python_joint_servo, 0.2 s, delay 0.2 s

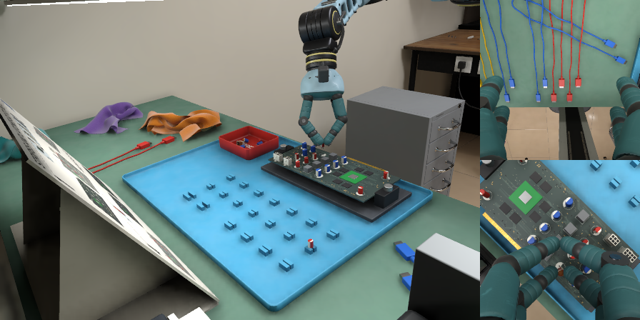R joints 87 105 -101 129 -87 57 -116, 372 -342 78, 29 30 -91, 72 -69 0, 0, tips 19 -7 131, 19 7 130, -19 11 131, -19 -10 131. L joints 96 27 -73 86 -85 111 -29, 489 103 266, 0 0 -100, 0 -100 0, 112, tips 19 66 131, 19 -66 131, -19 -66 131, -19 66 131. Torso joints 655. Base. Camera 890 139 381, -50 -75 -43, -81 58 -9
right.servo_j([1.522, 1.837, -1.756, 2.259, -1.525, 0.988, -2.017])
right.gripper.move(0.000)
right.move_thumb(0.019, -0.007, 0.131)
right.move_index(0.019, 0.007, 0.130)
right.move_middle(-0.019, 0.011, 0.131)
right.move_ring(-0.019, -0.010, 0.131)
left.servo_j([1.679, 0.476, -1.267, 1.507, -1.492, 1.929, -0.510])
left.gripper.move(0.112)
left.move_thumb(0.019, 0.066, 0.131)
left.move_index(0.019, -0.066, 0.131)
left.move_middle(-0.019, -0.066, 0.131)
left.move_ring(-0.019, 0.066, 0.131)
torso.move(0.655)
base.move(0.000, 0.000, 0.000)

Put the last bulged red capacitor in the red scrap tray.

right.servo_j([1.528, 1.842, -1.740, 2.266, -1.515, 1.006, -2.014])
right.move_thumb(0.019, -0.007, 0.130)
right.move_middle(-0.019, 0.009, 0.130)
right.move_ring(-0.019, -0.007, 0.130)
